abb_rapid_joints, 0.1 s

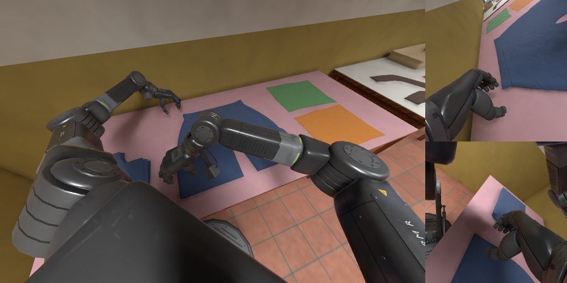R joints 78 -14 -88 92 98 -64 -36, 173 237 963, 1 0 -100, -74 68 -1, 52, tips 15 14 124, 21 80 126, 4 81 125, -12 81 122, -28 83 110. L joints 34 69 -30 61 106 -60 -54, 476 562 895, 4 -7 -100, -89 46 -7, 52, tips 15 -13 124, 21 -80 126, 4 -81 125, -12 -81 122, -28 -83 109. Torso joints 326. Base. Head 32 52. Camera 65 44 1410, 52 32 -79, 52 -85 -1
T_ROB_R: MoveAbsJ [77.8,-14.4,-88.2,91.9,97.5,-64.4,-35.7], vmax, fine, tool0;
T_ROB_R: g_MoveTo 51.6;
T_ROB_R: Set_thumb [15.2,13.7,124.3];
T_ROB_R: Set_index [20.9,80.0,125.6];
T_ROB_R: Set_middle [4.1,80.7,125.4];
T_ROB_R: Set_ring [-12.4,81.3,121.7];
T_ROB_R: Set_little [-27.6,83.0,109.6];
T_ROB_L: MoveAbsJ [34.4,69.0,-29.9,60.9,106.2,-60.4,-54.1], vmax, fine, tool0;
T_ROB_L: g_MoveTo 52.2;
T_ROB_L: Set_thumb [15.3,-13.1,124.4];
T_ROB_L: Set_index [20.9,-80.0,125.6];
T_ROB_L: Set_middle [4.1,-80.5,125.4];
T_ROB_L: Set_ring [-12.4,-81.2,121.6];
T_ROB_L: Set_little [-27.5,-82.9,109.5];
Set_torso [326.5];
Set_base [0.0,0.0,0.0];
Set_head [31.5,51.5];

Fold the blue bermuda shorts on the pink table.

T_ROB_R: g_MoveTo 51.4;
T_ROB_R: Set_thumb [15.4,13.7,124.4];
T_ROB_R: Set_index [20.9,80.1,125.6];
T_ROB_R: Set_middle [4.0,81.4,125.4];
T_ROB_R: Set_ring [-12.4,81.1,121.7];
T_ROB_L: MoveAbsJ [40.2,66.0,-33.7,60.9,103.1,-61.3,-53.6], vmax, fine, tool0;
T_ROB_L: g_MoveTo 52.3;
T_ROB_L: Set_thumb [15.4,-12.8,124.4];
T_ROB_L: Set_index [20.9,-80.1,125.6];
T_ROB_L: Set_middle [4.1,-81.2,125.4];
T_ROB_L: Set_ring [-12.5,-81.4,121.6];
T_ROB_L: Set_little [-27.5,-83.5,109.5];
Set_base [0.1,0.0,0.0];
